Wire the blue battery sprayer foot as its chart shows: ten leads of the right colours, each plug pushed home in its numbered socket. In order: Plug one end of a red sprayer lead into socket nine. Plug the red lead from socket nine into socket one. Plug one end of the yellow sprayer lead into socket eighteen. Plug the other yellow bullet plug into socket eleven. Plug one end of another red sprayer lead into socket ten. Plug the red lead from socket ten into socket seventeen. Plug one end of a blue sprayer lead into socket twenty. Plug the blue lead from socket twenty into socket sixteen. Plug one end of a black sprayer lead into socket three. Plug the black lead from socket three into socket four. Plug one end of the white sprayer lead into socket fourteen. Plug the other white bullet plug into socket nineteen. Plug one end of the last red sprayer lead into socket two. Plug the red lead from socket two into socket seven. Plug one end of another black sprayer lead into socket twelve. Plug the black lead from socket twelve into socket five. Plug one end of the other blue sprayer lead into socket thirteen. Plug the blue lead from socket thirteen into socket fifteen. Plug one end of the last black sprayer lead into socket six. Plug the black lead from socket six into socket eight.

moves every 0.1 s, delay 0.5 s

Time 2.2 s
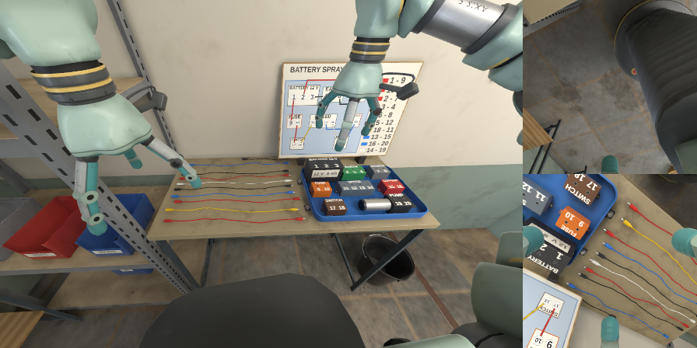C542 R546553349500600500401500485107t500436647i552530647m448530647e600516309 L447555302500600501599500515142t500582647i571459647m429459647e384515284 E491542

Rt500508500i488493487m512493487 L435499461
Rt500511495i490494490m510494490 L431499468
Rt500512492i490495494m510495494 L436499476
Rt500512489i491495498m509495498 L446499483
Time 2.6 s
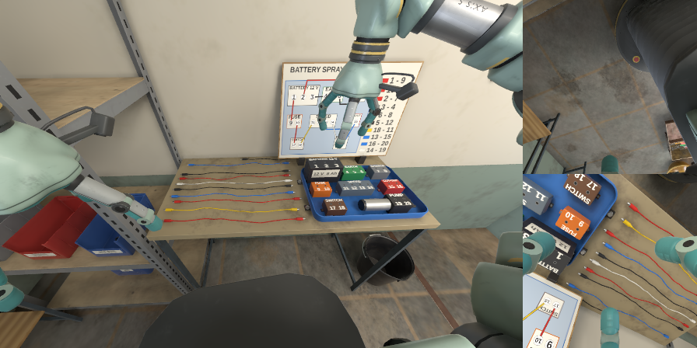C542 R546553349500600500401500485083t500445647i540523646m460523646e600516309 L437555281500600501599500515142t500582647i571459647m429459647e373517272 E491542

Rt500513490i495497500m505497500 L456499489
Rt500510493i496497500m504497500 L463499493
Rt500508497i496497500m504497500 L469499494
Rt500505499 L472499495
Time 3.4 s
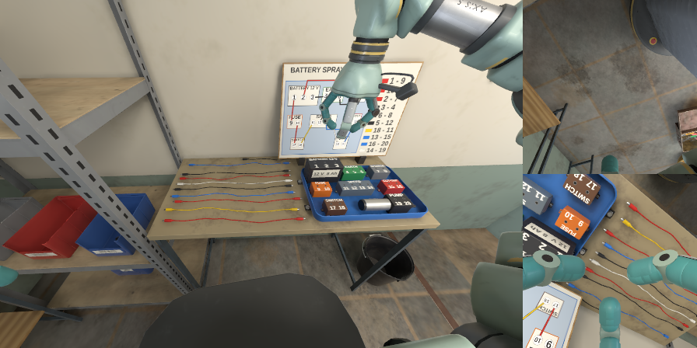C542 R546553349500600500401500485033t500472633i520511633m480511633e600516310 L402555266501600500599499515142t500582647i571459647m429459647e355533232 E491542

Rt500501499i498499499m502499499
Rt500504498i495497497m505497497 L501498499
Rt500501502i503502502m497502502
hold
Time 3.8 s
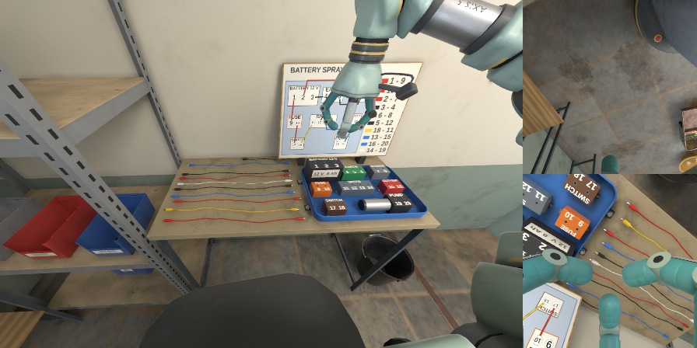C542 R546553349500600500401500485025t500477633i517509633m483509633e600516310 L396555265500600500599500515142t500582647i571459647m429459647e355533223 E491542

R501499498
R502498497
hold
hold
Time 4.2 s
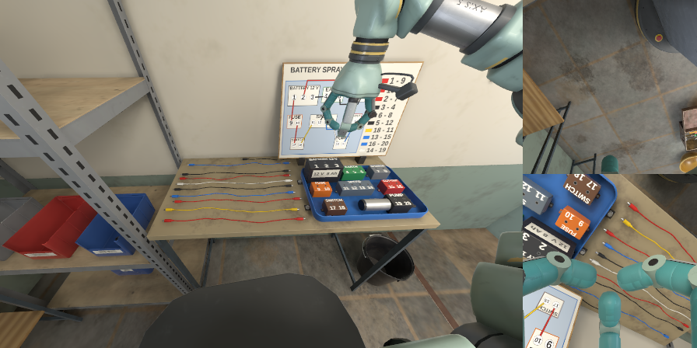C542 R546553349500600500401500485016t500481631i513507630m487507630e600516310 L396555265500600500599500515142t500582647i571459647m429459647e355533222 E491542

hold
hold
B502497502
B508488510
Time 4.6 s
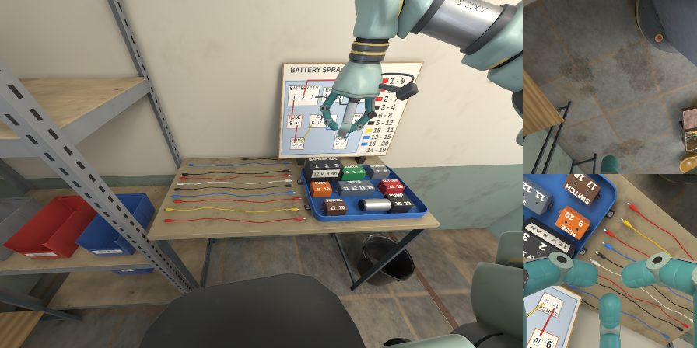C542 R546553349500600500401500485021t500481633i516509632m484509632e600516310 L396555265500600500599500515142t500582647i571459647m429459647e355533222 E491542

B518475522
B527464533
B533457538
B534455539
B531459535
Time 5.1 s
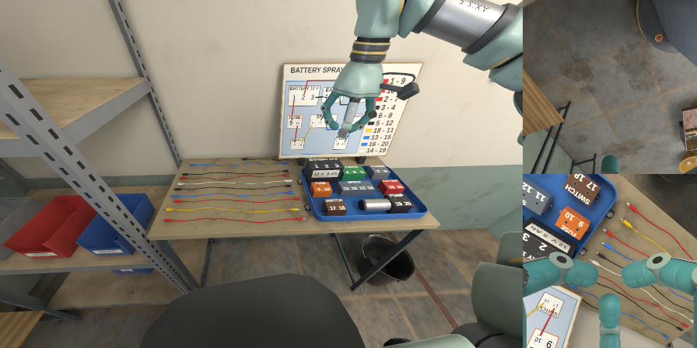C542 R546552349500600500401500485021t500481633i516509632m484509632e601516310 L396555265500600500599500515142t500582647i571459647m429459647e355533223 E491542

B523469527
B512483515
hold
hold
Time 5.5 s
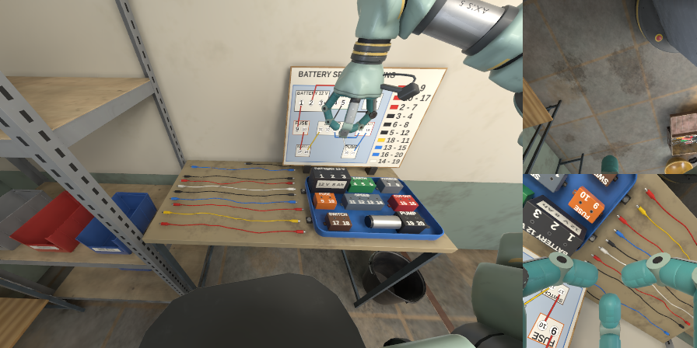C542 R547553350500600500401500485022t500481633i516509632m484509632e600516307 L396555266500600500599500515142t500582647i571459647m429459647e353532223 E491542

hold
hold
hold
hold
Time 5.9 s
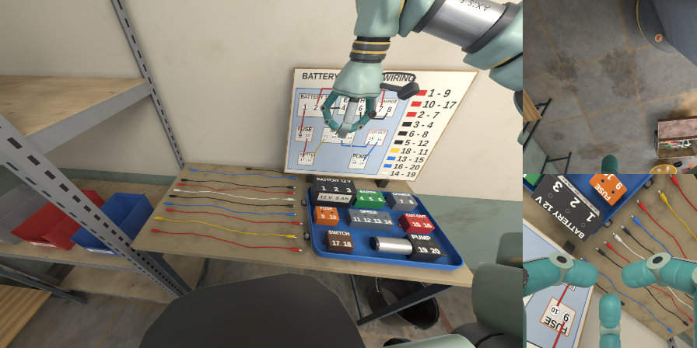C543 R545553348499600499401499485022t500481633i516509632m484509632e598516307 L395555264499600499599501515142t500582647i571459647m429459647e353533219 E491542

hold
hold
hold
hold
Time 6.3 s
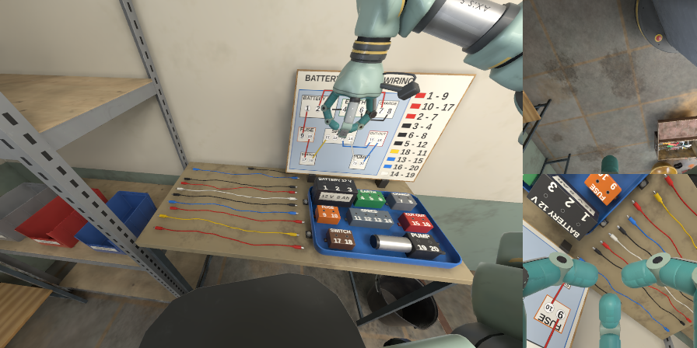C542 R546552349500600500401500485022t500481633i516509632m484509632e601516310 L396555265500600500599500515142t500582647i571459647m429459647e356533223 E491542

L500499499
hold
hold
E499503
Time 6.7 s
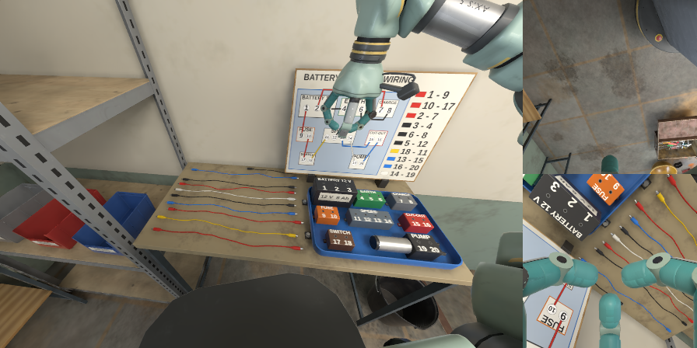C542 R546553349500600500401500485022t500481633i516509632m484509632e600516309 L396555265500600500599500515142t500582647i571459647m429459647e355533222 E491542

E497516
E495532
E494538
E496530
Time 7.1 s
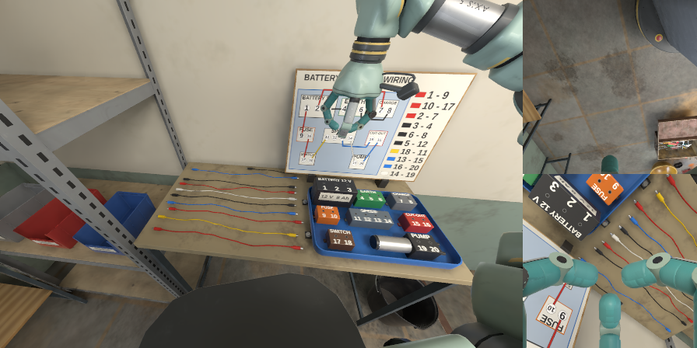C542 R546553349500600500401500485022t500481633i516509632m484509632e600516310 L396555265500600500599500515142t500582647i571459647m429459647e355533222 E491542

hold
hold
hold
hold
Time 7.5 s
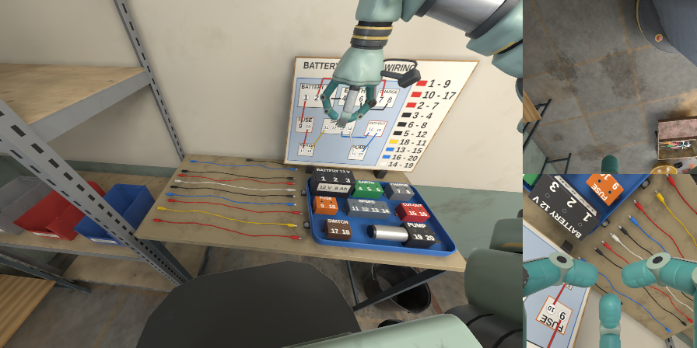C546 R545551350500600500401500484022t500481633i516509632m484509632e600515312 L395554265500600500599500516142t500582647i571459647m429459647e355532221 E491545

hold
hold
R495508492500501497500
R488519484501501494500
R480535476501502491500
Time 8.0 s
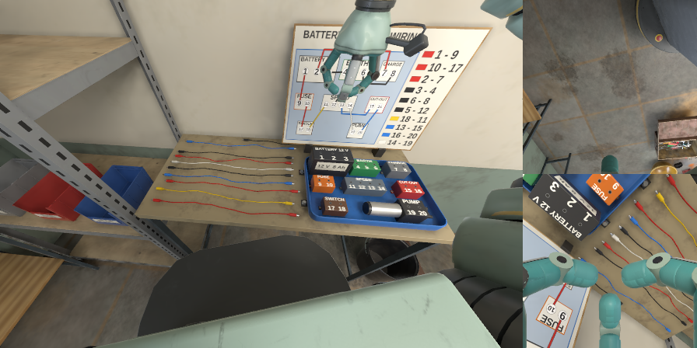C551 R544550351500600500402500483022t500481633i516509632m484509632e599513314 L395552264500600500598500518142t500582647i571459647m429459647e355531220 E490550

R476547472501502488500
R473557469501503486500
R472563467501503485500
R471566466501504484500
R471567465501504484500
R470567465502504484500
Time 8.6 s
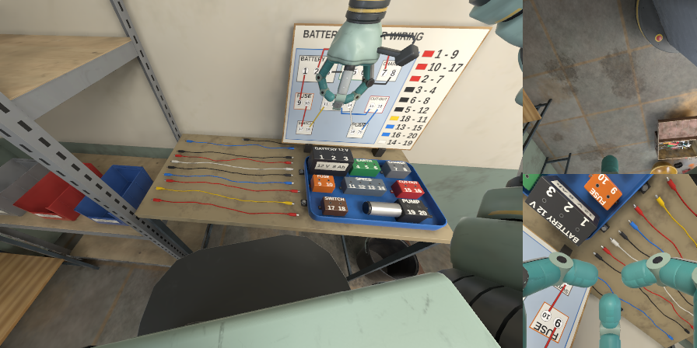C551 R541555348505600500401505484022t500481633i516509632m484509632e597515315 L395552264500600500598500518142t500582647i571459647m429459647e355531220 E490550

R470567464502503484500
R470567465502503484500
R472566465502503485500
R474561469502503486500
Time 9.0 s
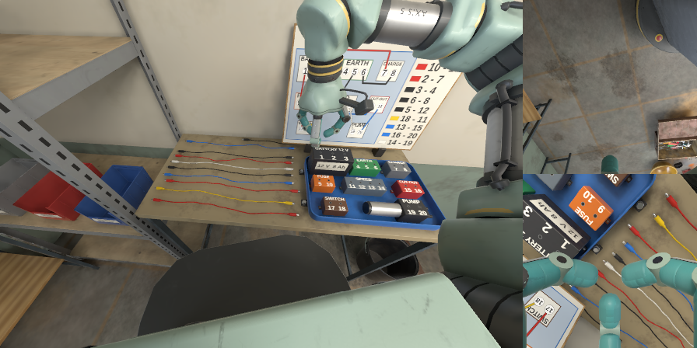C551 R534571340519598501403519486022t500481633i516509632m484509632e589522324 L395552264500600500598500518142t500582647i571459647m429459647e355530220 E490550

R478555472503503488500
R483546478502502492500
R489536484501501495500
R494523491
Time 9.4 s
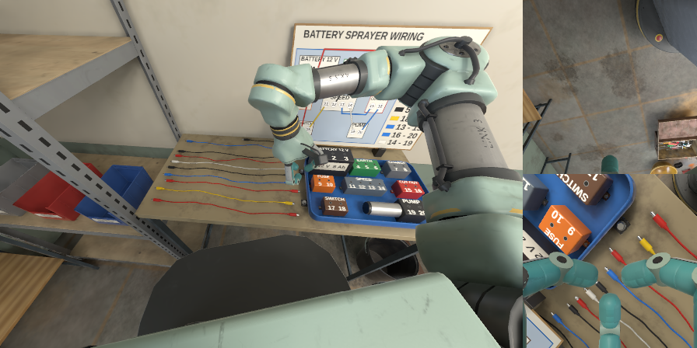C551 R523595328539592502408539491022t500481633i516509632m484509632e570533334 L395552264500600500598500518142t500582647i571459647m429459647e355530220 E490550

hold
R500503498
hold
hold
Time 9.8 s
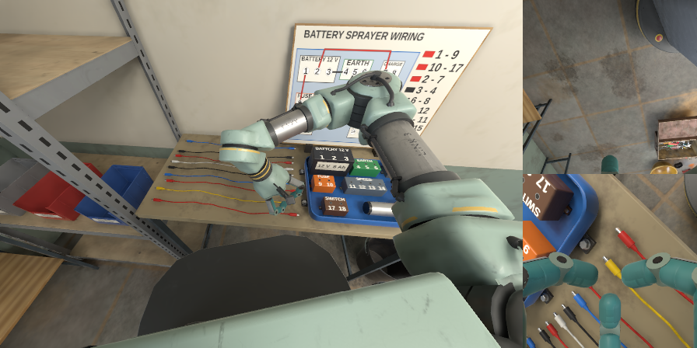C551 R517611320551586503414551495022t500481633i516509632m484509632e551547338 L395552264500600500598500518142t500582647i571459647m429459647e356530220 E490550

R510509500500501501500
R518519501500502500500
R524526502
R522525502500502500500
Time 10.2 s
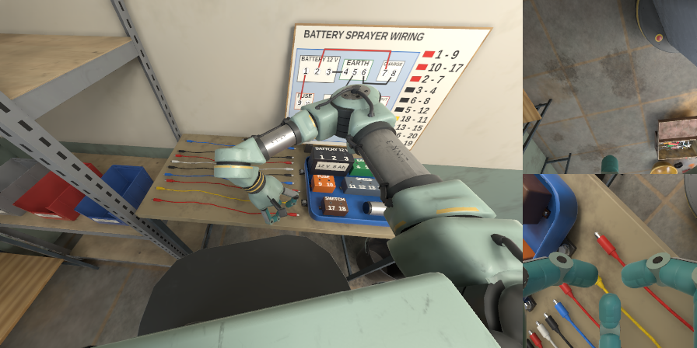C551 R514619317553585503416553496022t500481633i516509632m484509632e547552338 L395552264500600500598500518142t500582647i571459647m429459647e356530220 E490550

R516520501
R510516500
R505514499
R503513499
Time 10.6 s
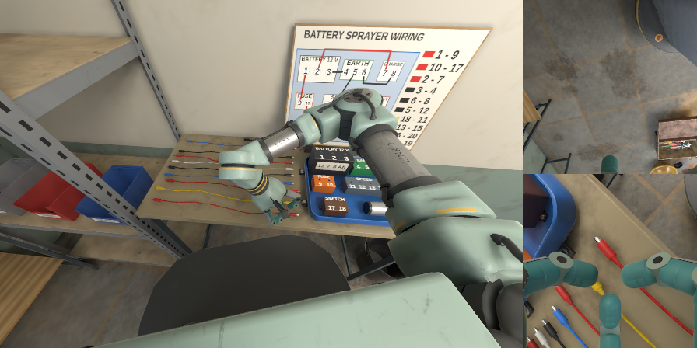C551 R517622317553585502415553497022t500481633i516509632m484509632e549554338 L395552264500600500598500518142t500582647i571459647m429459647e356530221 E490550

R502509500
hold
hold
Rt500505500i497499501m503499501
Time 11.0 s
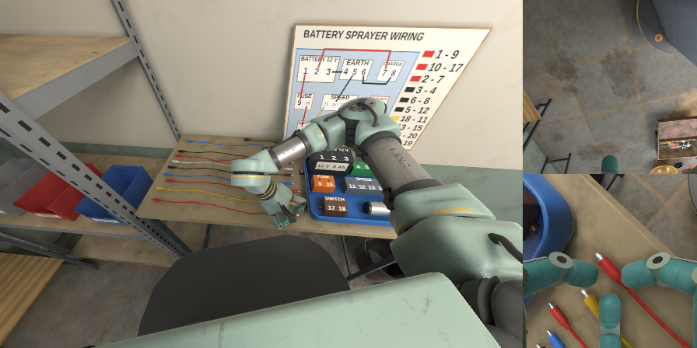C551 R522629318553585501415553498022t500481633i516509632m484509632e554559338 L395552264500600500598500518142t500582647i571459647m429459647e355530220 E490550

Rt500506500i496498501m504498501
hold
Rt500505500i495498500m504498500
Rt500504500i495498500m505498500
Rt500499500i495498500m505498500
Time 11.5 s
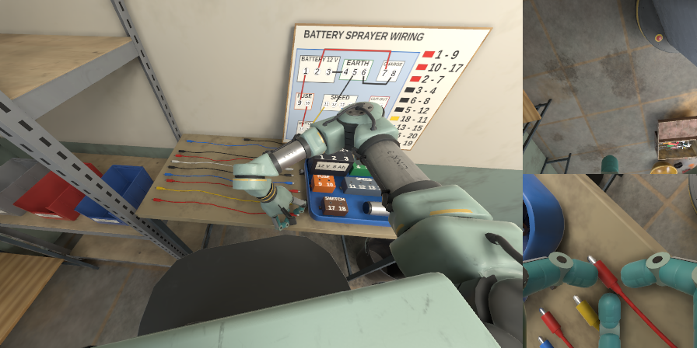C551 R522632318553585501415553498021t500481633i516509632m484509632e555561338 L395552264500600500598500518142t500582647i571459647m429459647e356530221 E490550

Ri495497500m501500500
Rt500501499i498499498m502499498
Rt500504498i496498496m504498496
Rt500505498i496498496m505498497
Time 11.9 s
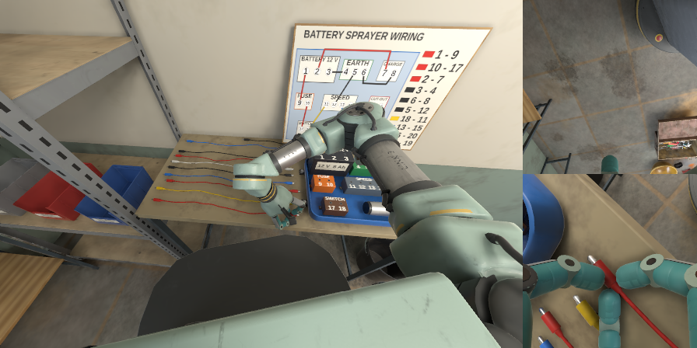C551 R522632318553585501415553498012t500487633i513507633m488507633e555561337 L395552264500600500598500518142t500582647i571459647m429459647e356530221 E490550

Rm505498497
hold
Rt500502500i495497496m505498497
hold
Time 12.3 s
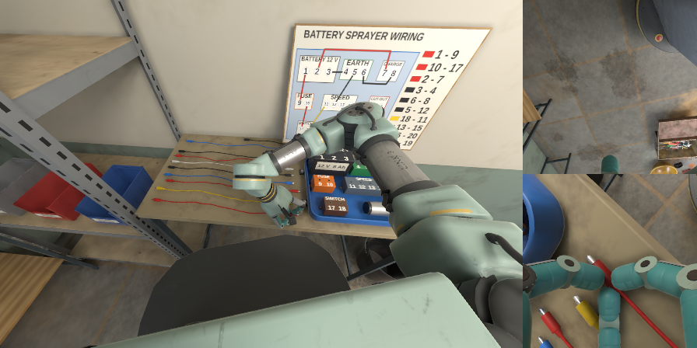C551 R522632318553585501415553498008t500486633i509505634m489505634e555561337 L395552264500600500598500518142t500582647i571459647m429459647e356530221 E490550

hold
R501495499t500500501i494497496m506498497
R501490499
R501482499i494497495
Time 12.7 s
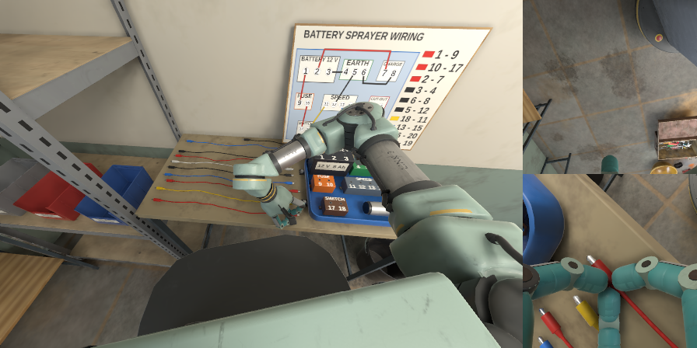C551 R522632318553585501415553498006t500489631i510505633m490505633e555561337 L395552264500600500598500518142t500582647i571459647m429459647e356530221 E490550

R501476499t500501500i495498497
R501472499t500503499
R501472499
R501479499m505498497
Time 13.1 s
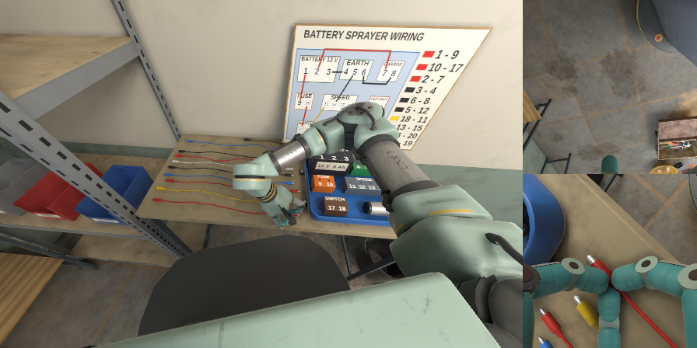C551 R522632318553585501415553498005t500490631i509505633m490505633e555561337 L395552264500600500598500518142t500582647i571459647m429459647e356530221 E490550

hold
R502495499500501500500
Rt500502499
hold
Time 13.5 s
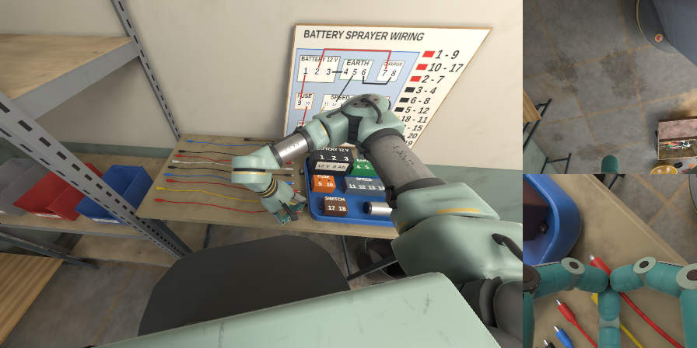C551 R522625318553585501415553498004t500490632i509504632m491505632e555557338 L395552264500600500598500518142t500582647i571459647m429459647e355530220 E490550

hold
hold
hold
R501500500
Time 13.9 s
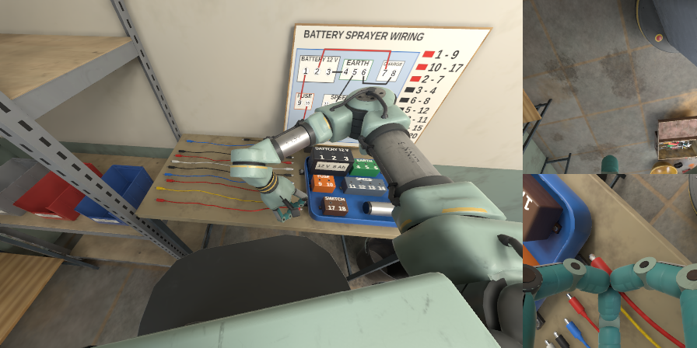C551 R522621318553585501415553498003t500491632i509504633m491505633e555553338 L395552264500600500598500518142t500582647i571459647m429459647e356530220 E490550

hold
hold
hold
R506486504499499510500
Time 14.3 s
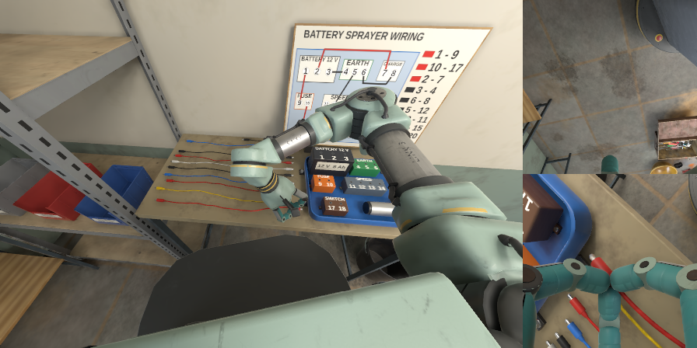C551 R522621318553585501415553498003t500491632i509504633m491505633e556553338 L395552264500600500598500518142t500582647i571459647m429459647e355530220 E490550

R513474510497498520500
R524465522495496533500
R535464531494495541500
R543467539495495546500t500503499i494497496m506497496
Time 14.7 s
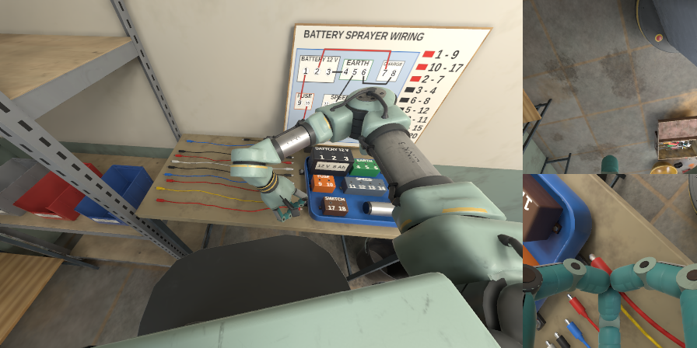C551 R522621318553585501415553498003t500491632i509504633m491505633e556553338 L395552264500600500598500518142t500582647i571459647m429459647e355530220 E490550

R547470542496495548500t500502499
R549472544497495548500
R548476545498495547500
R543490541499496541500
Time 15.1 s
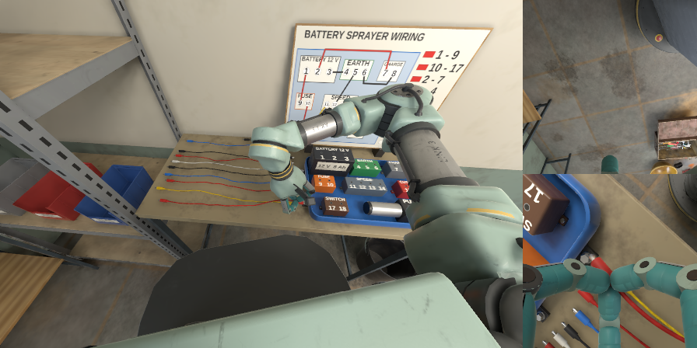C551 R526615322534594499406534495003t500491632i509504633m491505633e570551336 L395552264500600500598500518142t500582647i571459647m429459647e356530220 E490550

R536507534500497533500t500502499
R524522522501498521500i493497496m506497496
R513528512i494498496m506498496
R505521504i495498497m505498497
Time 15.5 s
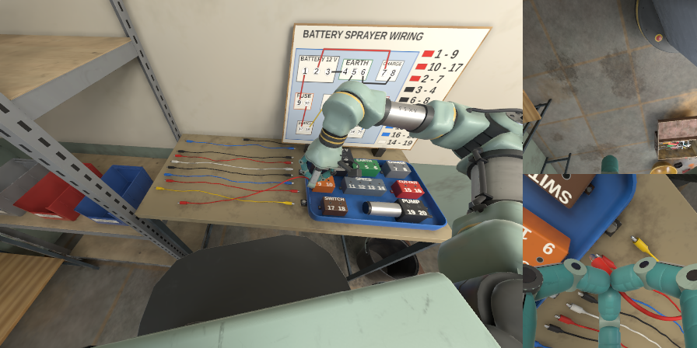C551 R537606335483598493402483488003t500491632i509504633m491505633e608554317 L395552264500600500598500518142t500582647i571459647m429459647e355531220 E490550

R501512500
hold
hold
hold
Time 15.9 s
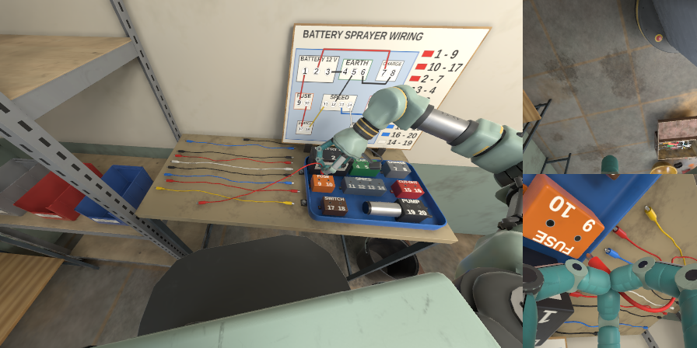C551 R547607345451587491415450485002t500492631i508503633m491504633e624560300 L395552265500600500598500518142t500582647i571459647m429459647e355531221 E490550

hold
hold
R497501498499500501500i494498496m506498496
R494503497499500502500
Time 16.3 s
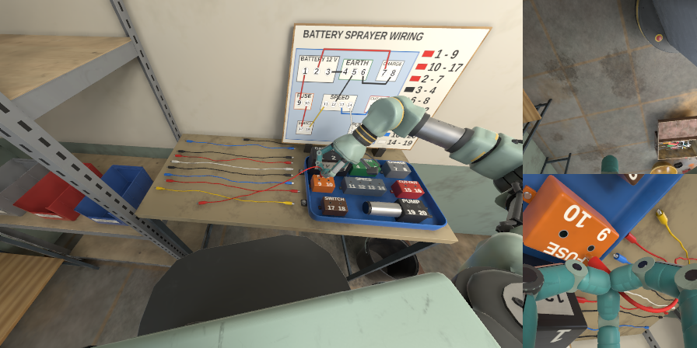C551 R548612346449586491415449485002t500492631i508503633m491504633e625562299 L395552264500600500598500518142t500582647i571459647m429459647e355531220 E490550

R494504497
R497504498
R499504499
R500504499
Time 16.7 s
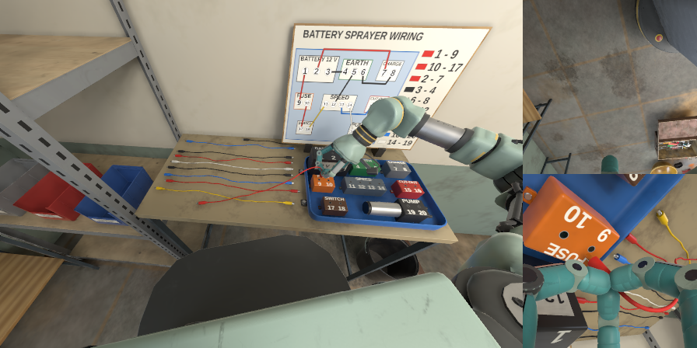C551 R548612346450586491415449485002t500492631i508503633m491504633e625563299 L395552264500600500598500518142t500582647i571459647m429459647e355530220 E490550

R500504499
R501503499
R503502500t500502499i493497495m507497495
R504502500t500503499i492496495m508496495
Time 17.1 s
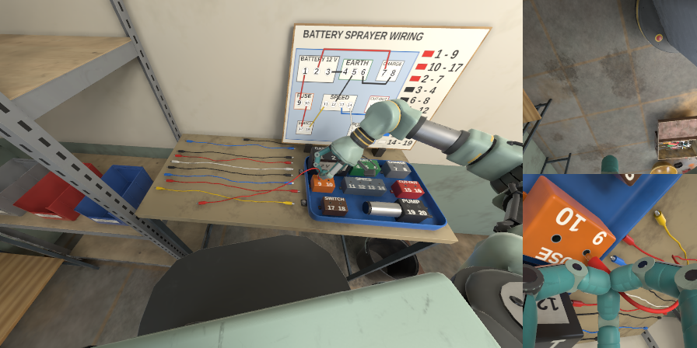C551 R546613346448585491416447486002t500492631i508503633m491504633e624563299 L395552264500600500598500518142t500582647i571459647m429459647e355530221 E490550

R505502500i492496494m508496494
R505502499
R505502499t500503498i491495494m509495494
R505502500
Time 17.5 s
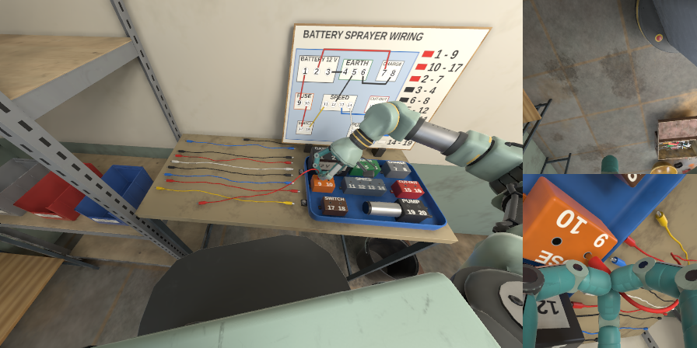C551 R546614346448585491416447485001t500493631i508504633m491504633e624564299 L395552264500600500598500518142t500582647i571459647m429459647e355531221 E490550

R506502500
hold
R505502500500500496500
R503502499501500492500
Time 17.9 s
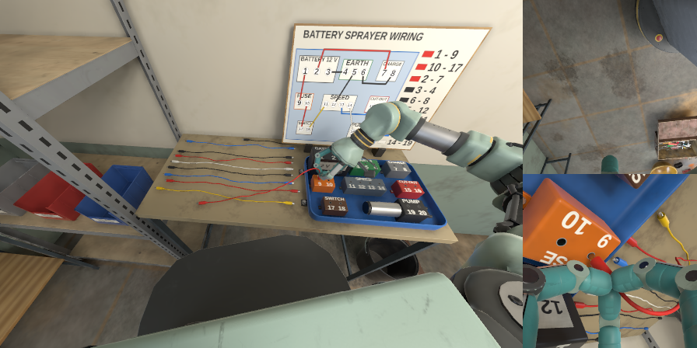C551 R547614346448585491416447485001t500493631i508505633m491505633e625564299 L395552265500600500598500518142t500582647i571459647m429459647e355531221 E490550

R501502499502500487500
R500502498503500483500
R499502498503500480500
R500502498504500479500
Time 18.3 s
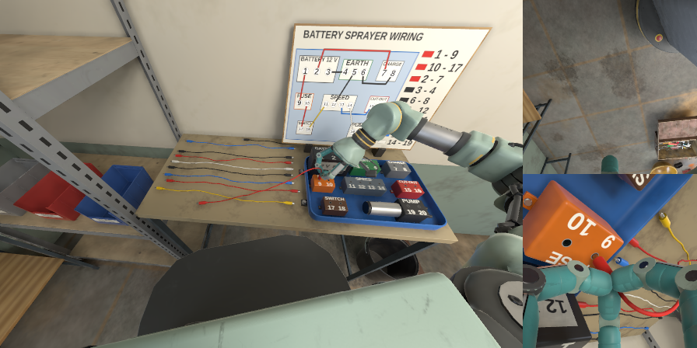C551 R548614346448585491416447485001t500494631i508504633m491504633e625564299 L395552265500600500598500518142t500582647i571459647m429459647e355531221 E490550

R499502499504500478500
R500502499504500477500
R499502499504500476500
R500503498504501476500
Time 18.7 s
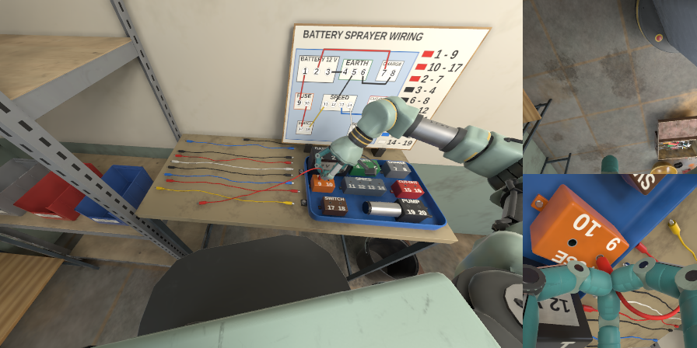C551 R548615346459591493410458484001t500493631i508504633m491504633e623563301 L395552265500600500598500518142t500582647i571459647m429459647e355530221 E490550

R500503499503501482500
hold
hold
hold
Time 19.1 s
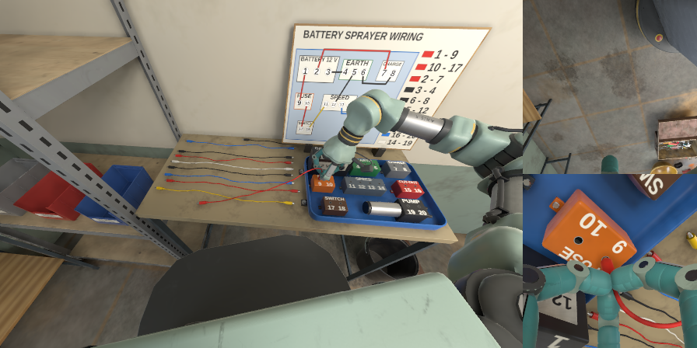C551 R549615346481598497403481483001t500493631i508504633m491504633e619560307 L395552265500600500598500518142t500582647i571459647m429459647e355530221 E490550

R503502499500500499500
hold
hold
R503503498t500507495i487493490m513494490
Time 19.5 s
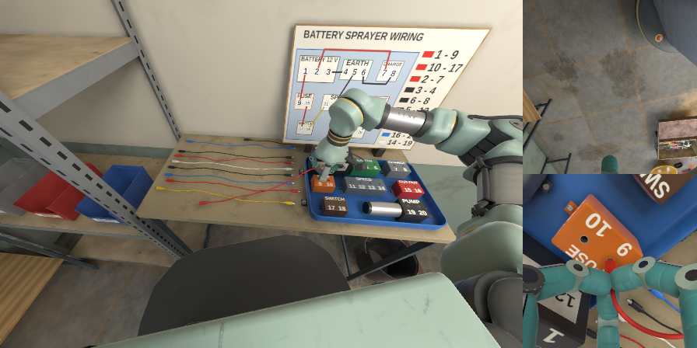C551 R549615346499600500401499483001t500493631i508504633m491503633e612556314 L395552265500600500598500518142t500582647i571459647m429459647e355530221 E490550

R503504498t500511492i482491485m518491485
R504505498i482490484
R504507498
R504509498
R504510499
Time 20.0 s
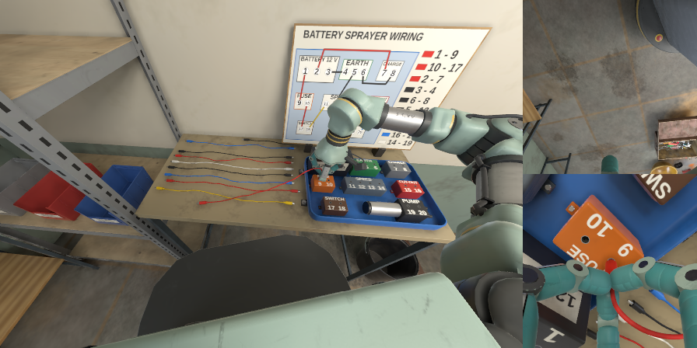C551 R549615346500600500402500483001t500493631i508504633m491503633e612556315 L395552265500600500598500518142t500582647i571459647m429459647e355531221 E490550

R504511499m519491485
R504510499
hold
R504509499
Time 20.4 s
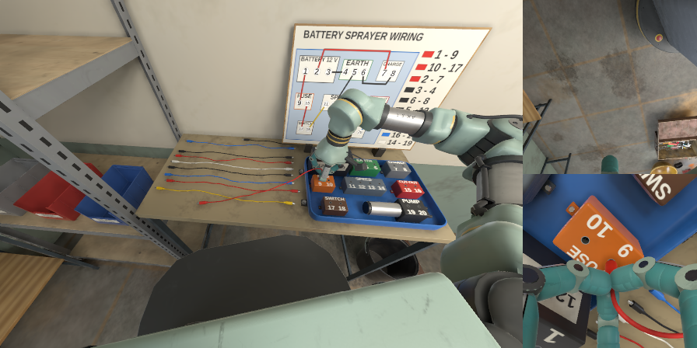C551 R549615346500600501402500483001t500493631i508504633m491504632e612556314 L395552265500600500598500518142t500582647i571459647m429459647e355531221 E490550

hold
hold
R503504499t500509493i484491486m517492486
R501500500t500501497i493497493m508497493
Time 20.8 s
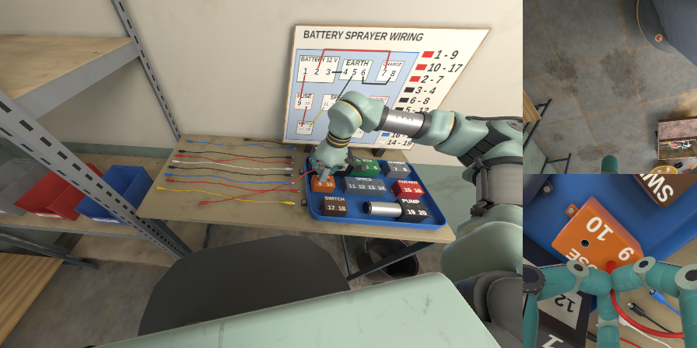C551 R549616346499600501402500483001t500493631i508504633m491504632e612557314 L395552265500600500598500518142t500582647i571459647m429459647e355531221 E490550

R501498500t500491502i504503499m497503499
Rt500488502i508506500m493506500
R501495499t500488503i509507501m491507501
R501492498t500494501m493505502
R504481499i503501501m497502501
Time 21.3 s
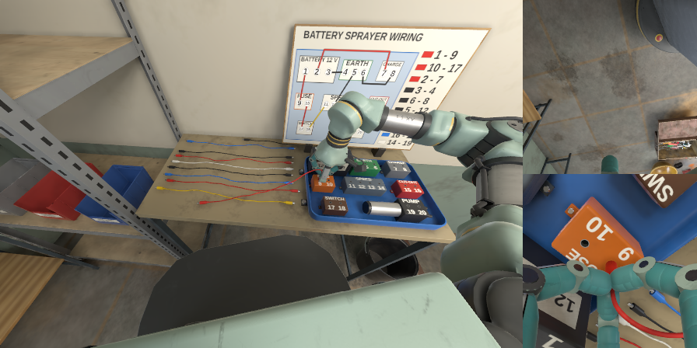C551 R549616347499600501402500483001t500493631i508504633m491504632e612557315 L395552265500600500598500518142t500582647i571459647m429459647e356530221 E490550

R510468500
R516453502i499499500
R518446502500498500500
R503449500500486503500
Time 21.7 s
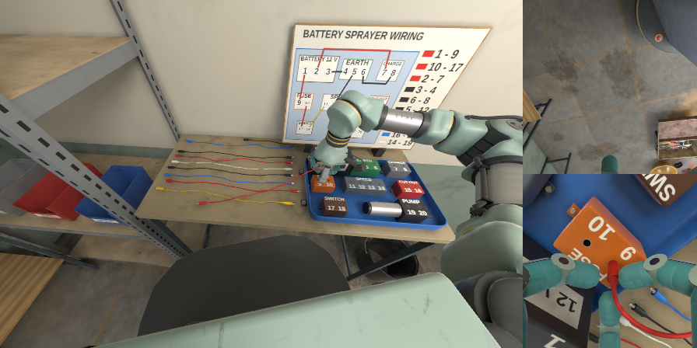C551 R549616346500600500401500483020t500481633i516509632m485509632e611557314 L395552264500600500598500518142t500582647i571459647m429459647e355530220 E490550

R482458496500472505500e490476507
R462474493500459507500e482484515
R450486492501452508500
R445497491502449509500
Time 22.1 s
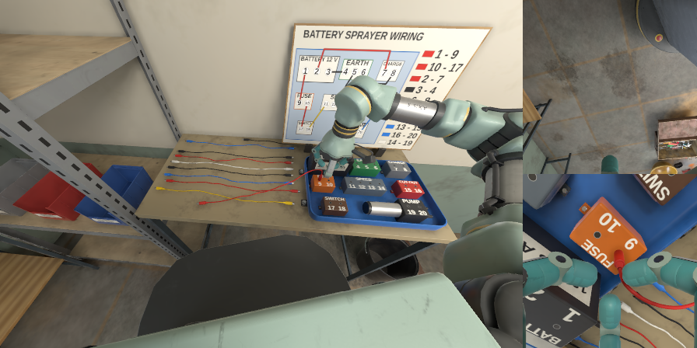C551 R552606347500600500401500483023t500480633i517509633m483510633e613553313 L395552264500600500598500518142t500582647i571459647m429459647e355530220 E490550

R444502490503448510500
R445507489505448511500
R445511490506448511500
R446514490508449511500
